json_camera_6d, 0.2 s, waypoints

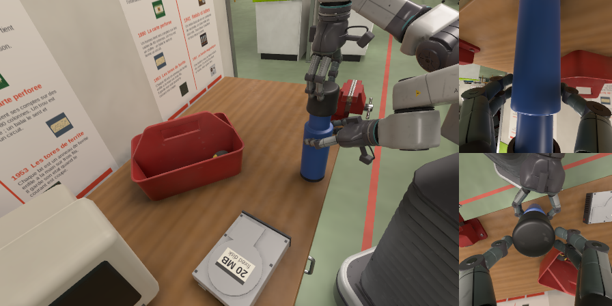R 229 -161 579, 12 75 65, -65 55 -52, 66, tips 0 -45 145, 12 38 146, -12 37 146. L 255 -51 670, -43 -4 90, -81 45 -37, 66, tips 0 43 145, 12 -40 147, -12 -39 147. Camera 1450, -12 -75 -65
{"right": {"position": [0.229, -0.161, 0.579], "rotation": [0.746, 0.359, -0.561, -0.655, 0.550, -0.518], "gripper": 0.066, "thumb": [0.000, -0.045, 0.145], "index": [0.012, 0.038, 0.146], "middle": [-0.012, 0.037, 0.146]}, "left": {"position": [0.255, -0.051, 0.670], "rotation": [0.395, 0.891, 0.224, -0.811, 0.453, -0.370], "gripper": 0.066, "thumb": [0.000, 0.043, 0.145], "index": [0.012, -0.040, 0.147], "middle": [-0.012, -0.039, 0.147]}}

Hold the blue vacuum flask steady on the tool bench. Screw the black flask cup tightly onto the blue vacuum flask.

{"right": {"position": [0.230, -0.158, 0.583], "rotation": [0.745, 0.360, -0.562, -0.656, 0.550, -0.517], "gripper": 0.051, "thumb": [0.000, -0.036, 0.144], "index": [0.012, 0.031, 0.146], "middle": [-0.012, 0.030, 0.145]}, "left": {"position": [0.255, -0.051, 0.670], "rotation": [0.393, 0.892, 0.224, -0.811, 0.451, -0.371], "gripper": 0.051, "thumb": [0.000, 0.017, 0.140], "index": [0.012, -0.018, 0.143], "middle": [-0.012, -0.019, 0.143]}}
